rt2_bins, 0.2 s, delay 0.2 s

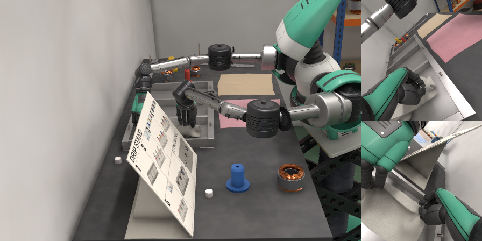R 693 -116 54, 1 -1 -100, 19 98 0, 0, tips 18 54 119, 22 62 127, 4 51 123, -12 51 122, -28 53 109. L 528 -86 56, 0 -1 -100, 18 98 -1, 0, tips 17 -50 120, 21 -61 126, 4 -50 123, -13 -51 122, -28 -53 109. Base. Camera 722 1360 845, -9 -88 -46, -99 14 -7

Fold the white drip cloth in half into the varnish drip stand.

0 128 131 121 128 128 126 255 128 128 128 128 128 128 128 128 128 128 128 128 128 128 128 129 133 121 130 127 128 255 128 128 128 128 128 128 128 128 128 128 128 128 128 128 128 128 128 128
